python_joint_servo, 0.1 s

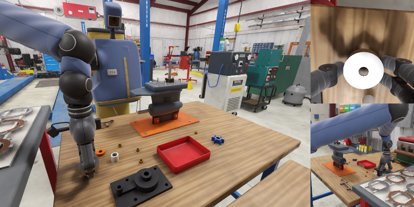R joints 121 40 -129 102 -68 19 -31, 779 -305 39, -1 -1 -100, -100 2 1, 54, tips 0 -38 176, 15 38 178, -15 38 178. Torso joints 443. Camera 1212 -310 384, -81 48 -33, 50 87 2
arm.servo_j([2.105, 0.691, -2.246, 1.780, -1.194, 0.332, -0.539])
arm.gripper.move(0.054)
arm.move_thumb(0.000, -0.038, 0.176)
arm.move_index(0.015, 0.038, 0.178)
arm.move_middle(-0.015, 0.038, 0.178)
torso.move(0.443)

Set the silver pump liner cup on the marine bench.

arm.servo_j([2.086, 0.694, -2.247, 1.782, -1.181, 0.311, -0.536])
arm.gripper.move(0.039)
arm.move_thumb(0.000, -0.022, 0.172)
arm.move_index(0.015, 0.026, 0.175)
arm.move_middle(-0.015, 0.026, 0.176)
